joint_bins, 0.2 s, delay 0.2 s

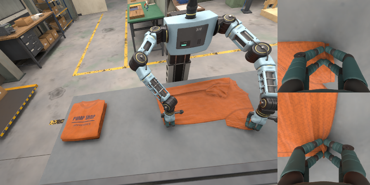R joints 85 35 -124 79 93 -52 41, 502 -225 814, 0 0 -100, 100 6 0, 0, tips 19 -9 128, 19 6 127, -19 8 127, -19 -8 128. L joints 71 24 -100 40 -88 65 -13, 590 270 815, 0 0 -100, 86 -50 0, 0, tips 19 10 128, 19 -6 127, -19 -5 127, -19 5 127. Torso joints 768. Base. Camera 971 -354 1635, -70 -5 -71, 6 99 -13

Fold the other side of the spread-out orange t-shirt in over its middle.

128 129 128 130 127 128 129 0 128 129 127 128 128 128 128 128 128 128 128 128 128 130 128 131 127 128 130 0 128 128 128 128 129 127 128 129 128 128 128 128 128 128 128 128
